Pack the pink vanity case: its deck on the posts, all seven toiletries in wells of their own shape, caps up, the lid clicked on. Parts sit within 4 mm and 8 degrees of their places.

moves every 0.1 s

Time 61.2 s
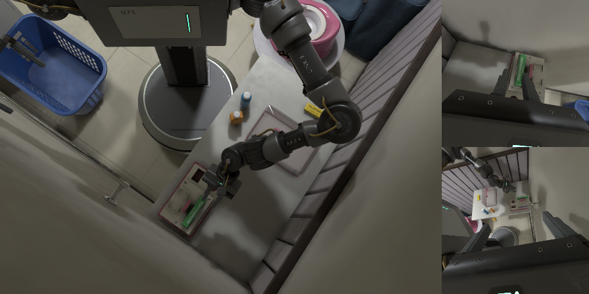C580 R398702316561571464450500413110e320665398 L494816259461571441416500555028e577734307

R500478500e500478500 Le497494502
R500480500e500478500 Le497494502
R500481500e499479500 L500499500e496493502
R500483501e499481500 Le496493502
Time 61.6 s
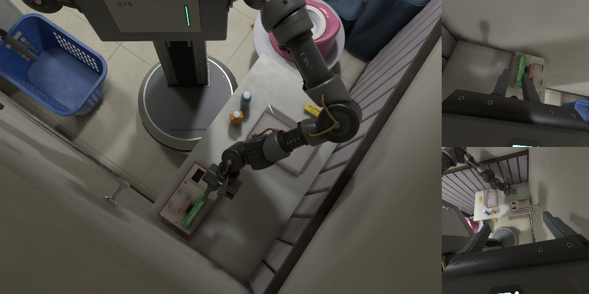C580 R398693316561571464450500413110e320657398 L494816259461571441417500555028e576732308

R500485501e499484500 Le497495501
R500487500e500487500 Le497496501
R500489500e500490500 Le498497501
R500492500e500492500 L500499500
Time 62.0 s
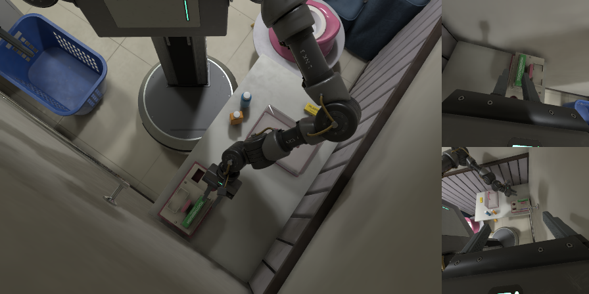C580 R398688316561571464450500413110e320651398 L494816259461571441416500555028e575730308

R500495500
R500497500
hold
hold
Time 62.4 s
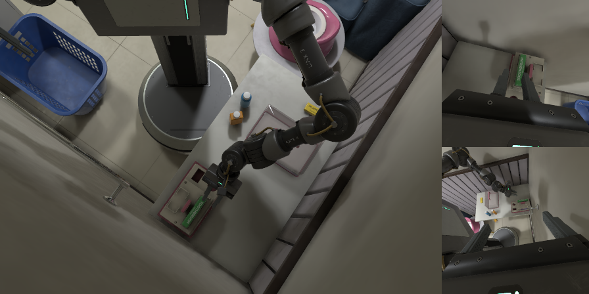C580 R398686316561571464450500413110e320650398 L494816259461571441417500555028e574730309

hold
B496500500
B484500500
B468500500
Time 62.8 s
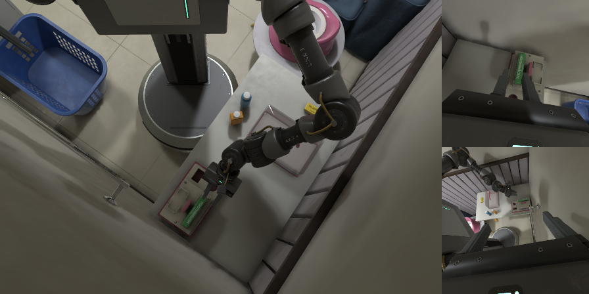C580 R398687318561571465450501413110e320650400 L494817262461572442416500555028e574729311

B455500500
B449500500
L500496506 B451500500
B461500500
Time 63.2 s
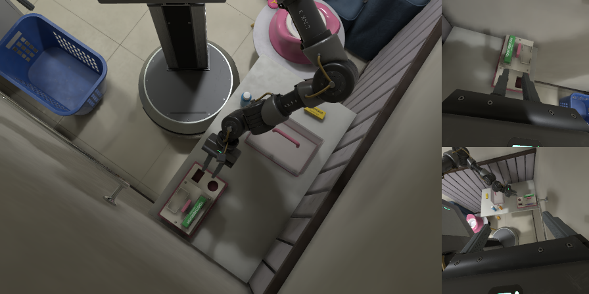C580 R397686343561570464450499413110e319650420 L493815285461571441417501555028e574729331

B477500501
hold
hold
hold
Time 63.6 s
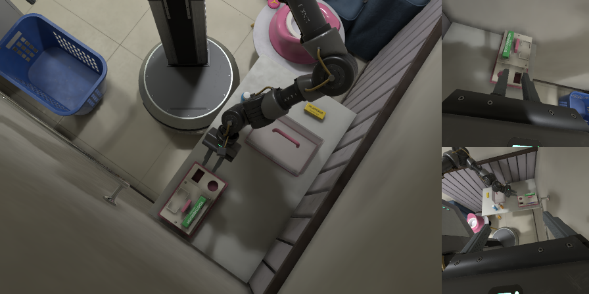C580 R397687343561571465450500413110e319650426 L494816287462571441416500555028e574730337

hold
hold
hold
Le497496497
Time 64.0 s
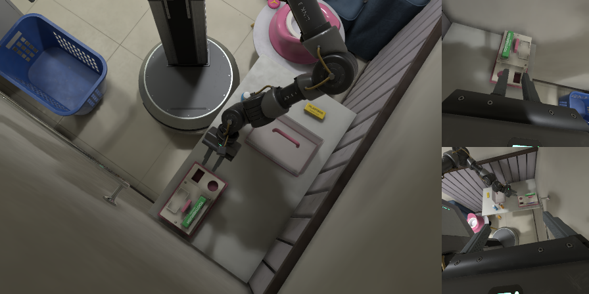C580 R397686345561570464450500413110e319650426 L494816288461571441416500555028e574729337

Le494489493
Le491487491
L502495501500499500526
L506483506500498500500e510490503
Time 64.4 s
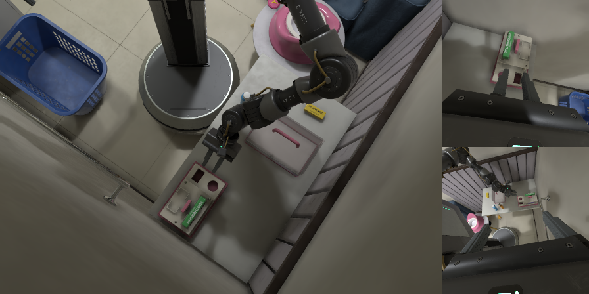C580 R397686343561571465450500413110e319650426 L494815287462571441416500554032e572725335

L514477515500494500500e522496512
L524479522500489500500e526500517
L532487528500484500500
L535494530501482500500
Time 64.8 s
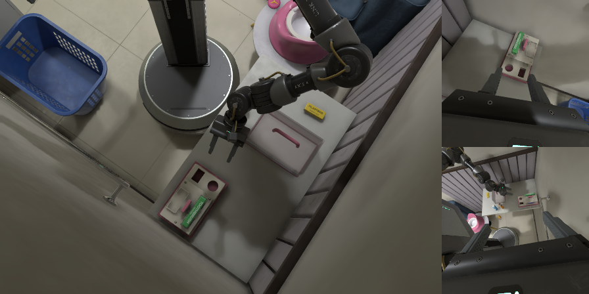C580 R397686344561570465450500413110e319650426 L504807297472571435408500539054e582724341

L535499532501481500500
L535501532500480499500
L536504533500480499500e515510516
L536505533501480500500e510506512
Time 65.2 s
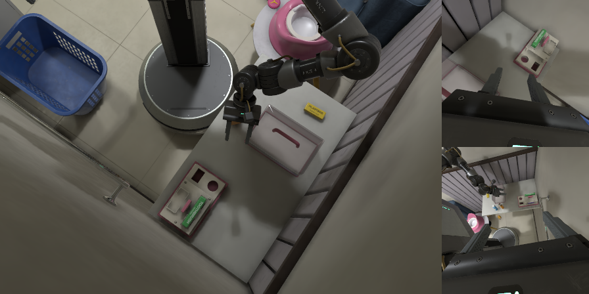C580 R397686344561570465450500413110e319650426 L518808310491572431401500513054e589728348

L529506529501483501500e499497498
L519505520501488500500e484486480
L514505513501492499500e474478471
L511503509500493499500e474475473
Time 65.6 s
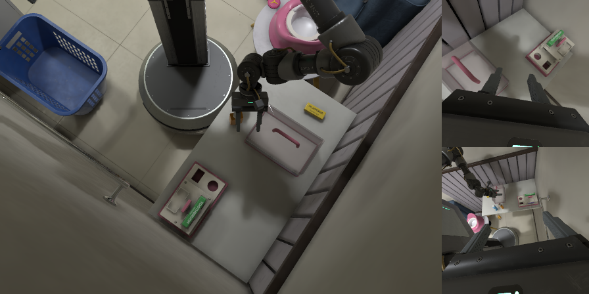C580 R398686344561571464450500413110e319650426 L526810318501573431400500498054e585723343

L513502509500493499500e485484484
L515500510499493500500e500497500
L520504517500491500500e518515517
L528506524500486500500e530528531
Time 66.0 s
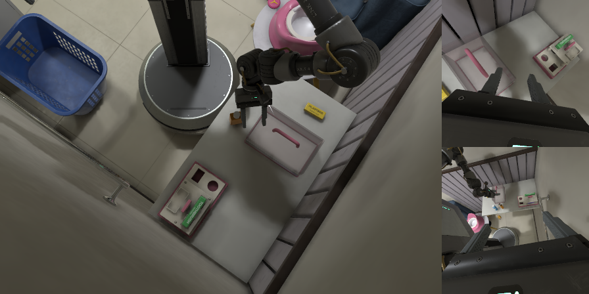C580 R397686344561570465450500413110e319650426 L532811323510572432401500486054e583721341

L536510530501482500500e534534540
L537511532501481500500e530530540
L536511532500481500500e526526539
L536511531500480500500e523523539
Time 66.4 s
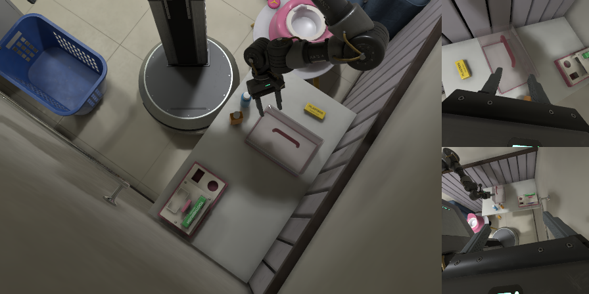C580 R398686344561571465450500413110e319650426 L545815334525573437407500463054e596733357

L536513530500480500500e521520539
R500500500 L537515530501480500500
L538517529501480500500
L538518526500481500500
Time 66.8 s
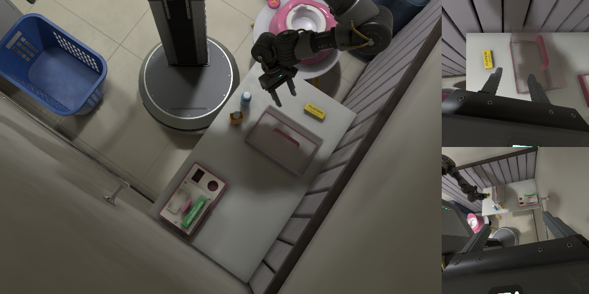C580 R397686344561571464450500413110e319650426 L562821348543574448423500436054e603739371

L537522523500480500500
L536525519500480500500
L535530514501482500500
L535536507501484501500
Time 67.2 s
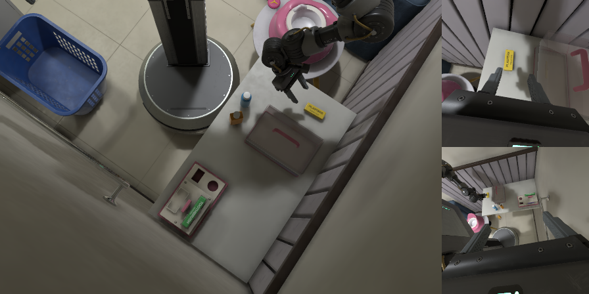C580 R397686344561570465450500413110e319650426 L574830355554574460440501420054e606743381

L533539500500489501500
L528539493499494500500
L520534488
L515528489
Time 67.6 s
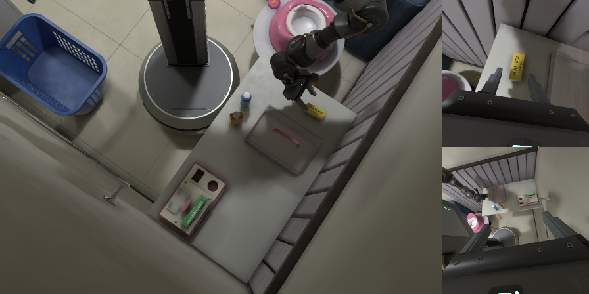C580 R398686344561571465450500413110e319650426 L586846353558574466450500414054e605751392

L511519493
Le498506508
L501502499
hold
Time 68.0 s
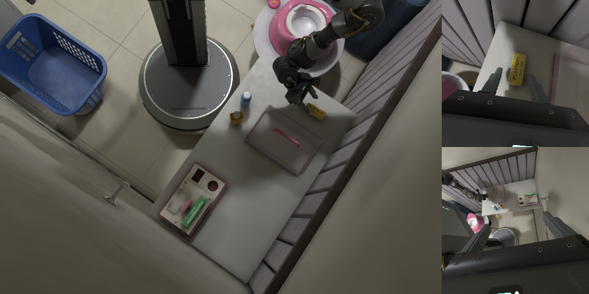C580 R397686344561571465450500413110e319650426 L589851351558574466449500414054e604754395

hold
hold
hold
L499500499
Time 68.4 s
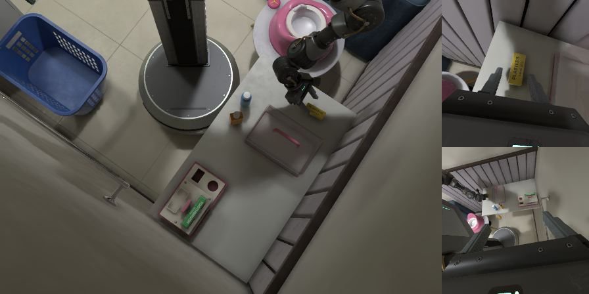C580 R397686344561571465450500413110e319650426 L589851351558574466449500414054e604754395

L499500499
hold
hold
hold
L503505496501500501500
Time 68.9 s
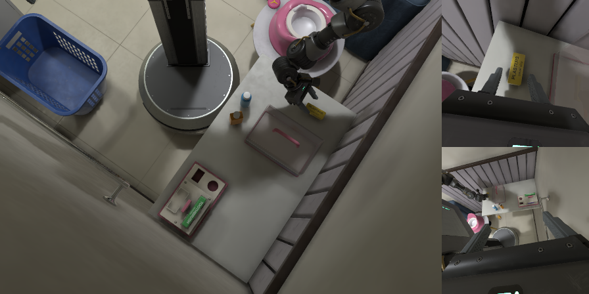C580 R397686344561571465450500413110e319650426 L589851351558574466449500414054e604754394

L505511493
L507514493
L507513495
L506510496
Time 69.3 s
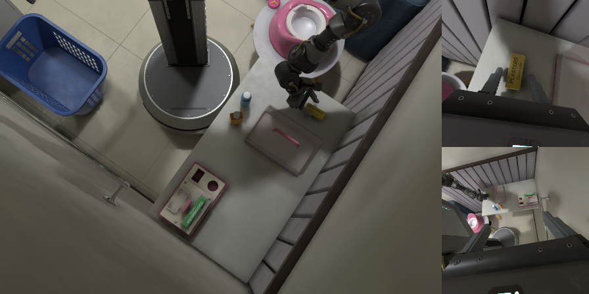C580 R397686344561571465450500413110e319650426 L591855348558575466449500414054e602757397

L504507497
L502504498
hold
hold
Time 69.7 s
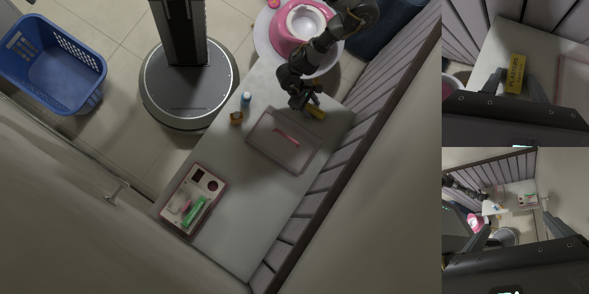C580 R397686344561571465450500413110e319650426 L592858348557575466449500414054e602758397

hold
hold
hold
L501500501
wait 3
L500500500500500500460
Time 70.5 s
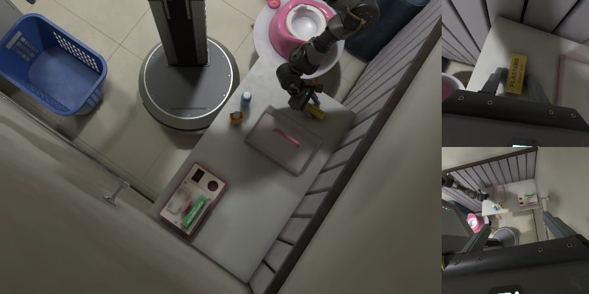C580 R397686344561571465450500413110e319650426 L593858348557575466449500414054e602758397

L500500500500500500460
L500500500500500500460
L500500500500500500460
hold
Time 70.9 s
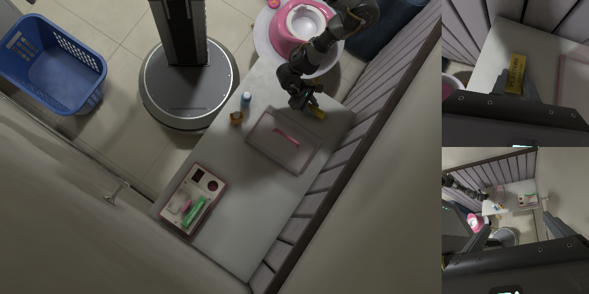C580 R397686344561571465450500413110e319650426 L593858348557575466449500414031e602758397

hold
L500498500
L500487500
L501473500
L500459500
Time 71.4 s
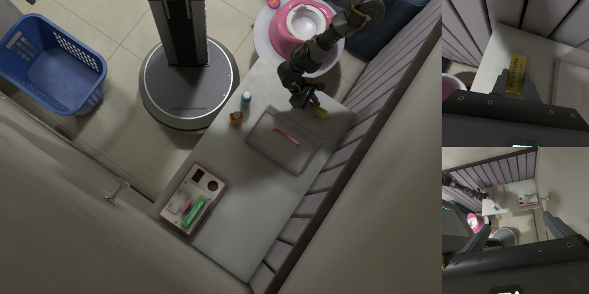C580 R397686344561571465450500413110e319650426 L593853348557575466449500414031e604755398

L499451499500501500500
L493446495500504500500
L486446489500509500500
L474453480500514500500
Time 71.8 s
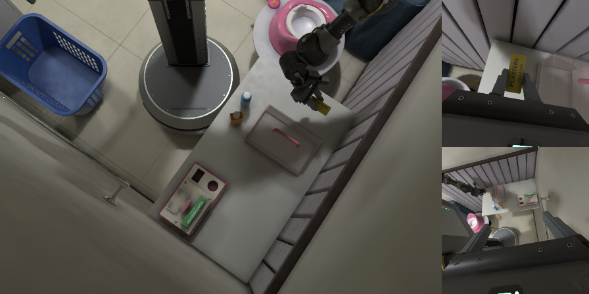C580 R397686344561571465450500413110e319650426 L590832346555575463444500417031e611746403

L464461473500517500500
L456471468500519500500
L452479465500520500500
L450486463499520500500
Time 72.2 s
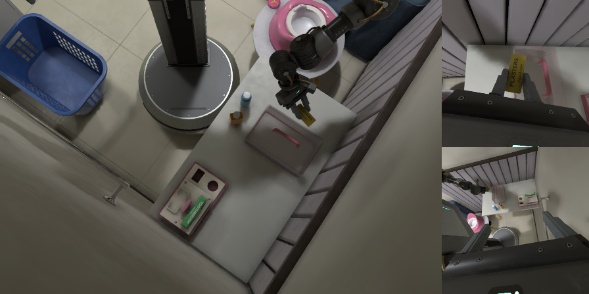C580 R397686344561571465450500413110e319650426 L571819332543575449423500436031e609747399

L449491464499519500500
L448495464500519500500
L447498465501519500500
L448499465500520500500
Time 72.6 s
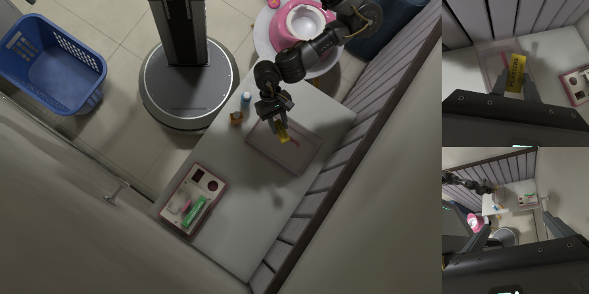C580 R397686344561571465450500413110e319650426 L551817318528575440409501459031e601756390

L448499465499520500500
L448501464499520500500
L447504465500520501500e473516474
L448504466500519501500e472515476
